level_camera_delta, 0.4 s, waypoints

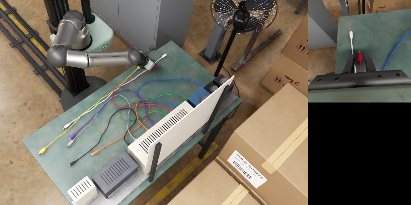R 96 1371 1067, 50 74 45, 67 0 -74, 27. Camera 2336, 6 86 51, 100 -7 0

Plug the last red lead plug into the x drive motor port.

R507545506500503501500
